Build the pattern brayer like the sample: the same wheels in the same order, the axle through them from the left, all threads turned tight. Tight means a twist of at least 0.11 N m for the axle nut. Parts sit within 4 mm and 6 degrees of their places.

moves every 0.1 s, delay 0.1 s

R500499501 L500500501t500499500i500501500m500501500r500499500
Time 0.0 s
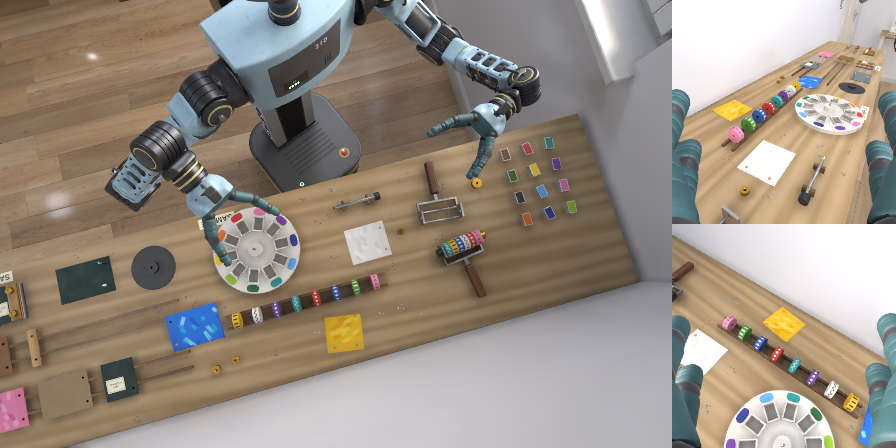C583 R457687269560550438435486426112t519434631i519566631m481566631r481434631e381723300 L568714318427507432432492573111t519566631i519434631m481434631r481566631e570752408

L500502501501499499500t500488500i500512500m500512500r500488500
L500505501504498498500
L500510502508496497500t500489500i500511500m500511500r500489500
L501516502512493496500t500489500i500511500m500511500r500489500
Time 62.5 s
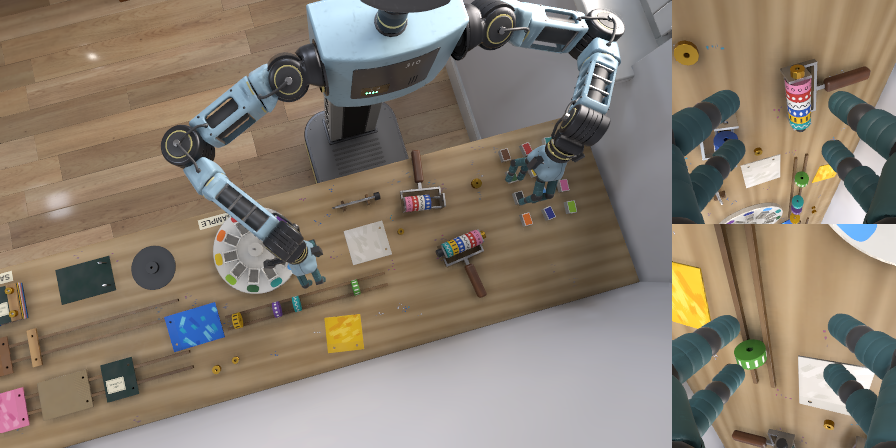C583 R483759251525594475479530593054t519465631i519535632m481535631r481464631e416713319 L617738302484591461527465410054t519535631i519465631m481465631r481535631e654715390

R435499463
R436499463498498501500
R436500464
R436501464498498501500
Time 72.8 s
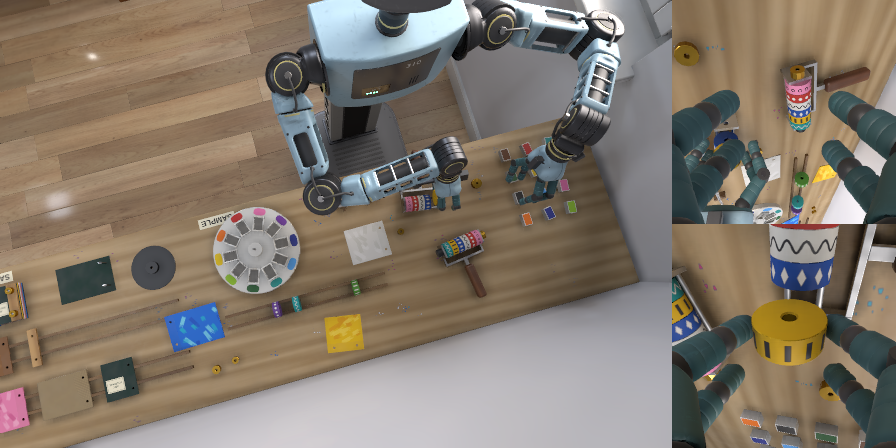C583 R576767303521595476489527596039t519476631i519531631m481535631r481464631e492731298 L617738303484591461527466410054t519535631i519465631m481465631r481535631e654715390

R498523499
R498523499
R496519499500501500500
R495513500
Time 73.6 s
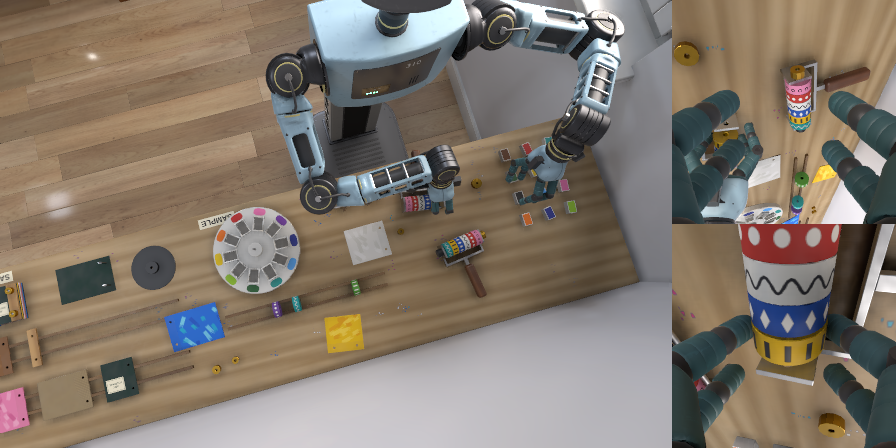C583 R575778302520595476490526596039t519476631i519531631m481535631r481464631e489735300 L617738303484591461527466410054t519535631i519465631m481465631r481535631e654715390

Rt500499500i500492499
Ri500497500
Ri500501500m500501500r500499500
Rt500499500i500504500m500504500r500496500
Rt500497500i500506500m500505500r500495500
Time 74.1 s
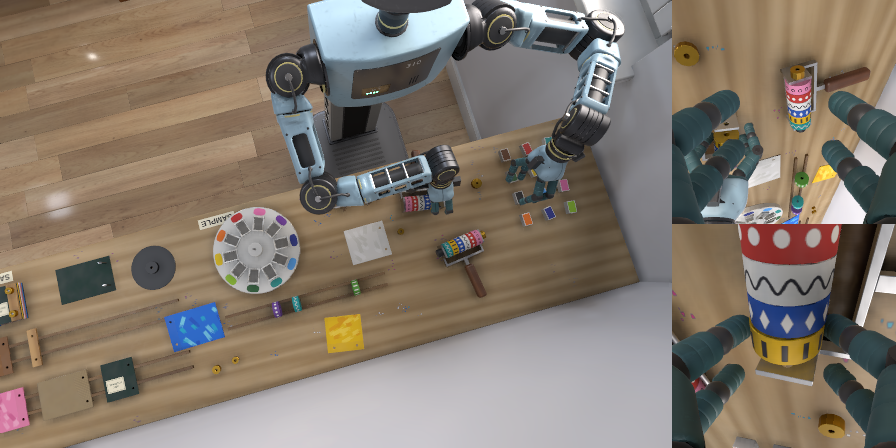C583 R575778302520595476490526596041t519473631i519531632m481535631r481464631e489736299 L617738303484591461527466410054t519535631i519465631m481465631r481535631e654715390

R499498501m500502500r500498500
R499492501t500493500i500502500m500497500r500503500
R498483501t500494500
R494470502t500495500
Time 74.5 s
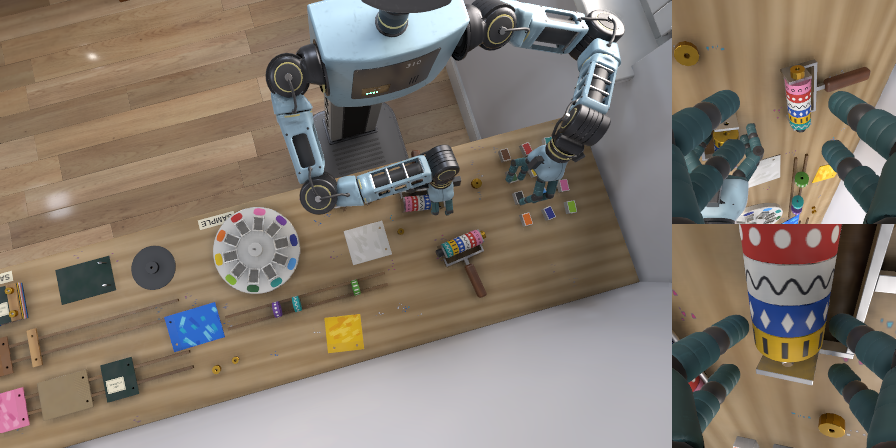C583 R575777302520595476490526596051t519468631i519536632m481537631r481462631e489735299 L617738302484591461527466410054t519535631i519465631m481465631r481535631e654715390

R489461501
R476458492500499500500
R463462481499498500500
R451471470
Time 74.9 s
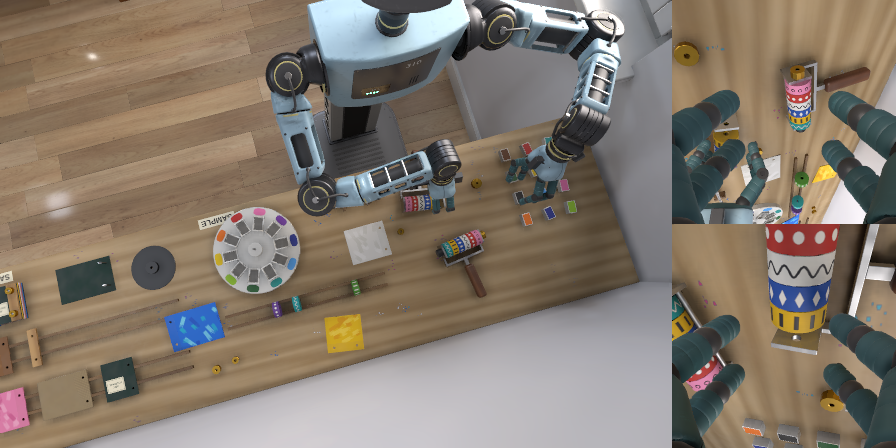C583 R572767301521595476490526596054t519465631i519536632m481535631r481464631e488732297 L617738303484591461527466410054t519535631i519465631m481465631r481535631e654715390

R444481464499497500500
R441490461499497500500
R439495460499497500500
R439498460498497501500
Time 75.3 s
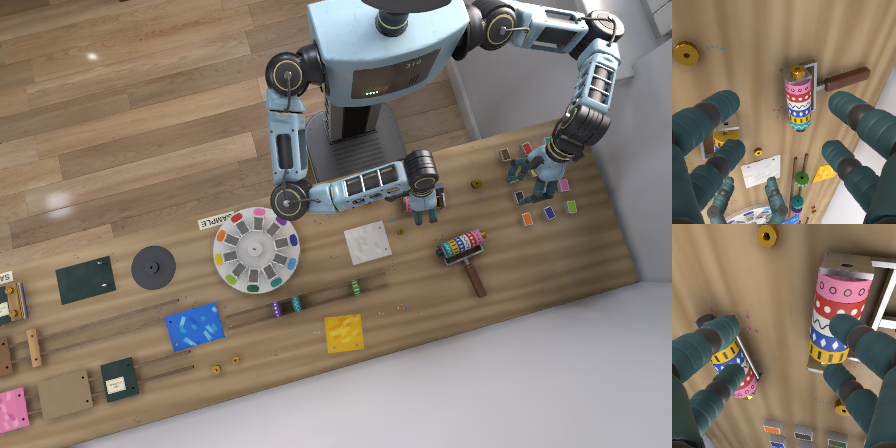C583 R556760291522595476487527595054t519465631i519536632m481535631r481464631e472729294 L617738302484591461527465410054t519535631i519465631m481465631r481535631e654715390

R439498460498497501500
R439499460498497501500
R439499459
R439500459499498500500
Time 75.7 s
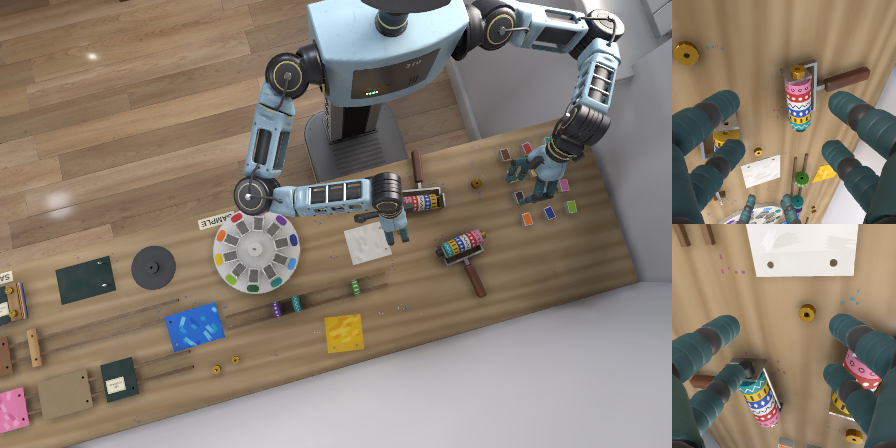C583 R538759278523594475484529594054t519465631i519536632m481535631r481464631e451726297 L617738302484591461527465410054t519535631i519465631m481465631r481535631e654715390

R439499460498497500500
R439500460498497500500
R439499460498497500500
R439499459498497500500
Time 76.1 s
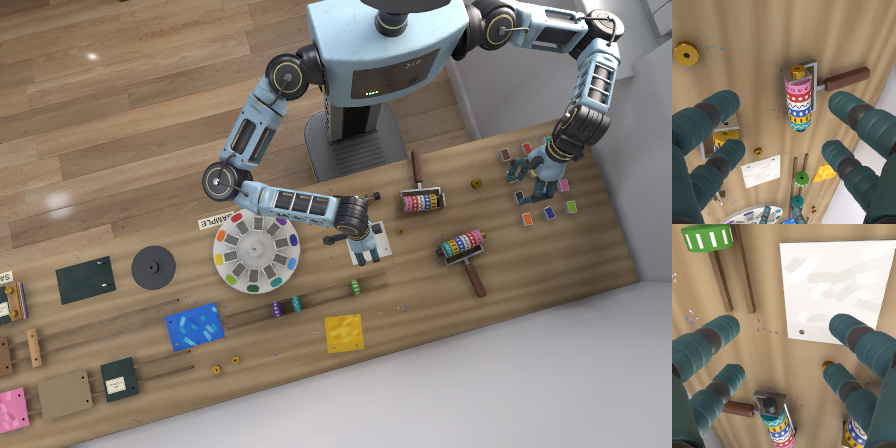C583 R519759265524594475481530594054t519465631i519536632m481535631r481464631e435723304 L617738302484591461527465410054t519535631i519465631m481465631r481535631e654715390

R439499460
R439500460498497501500
R439501460
R440504460498498500500
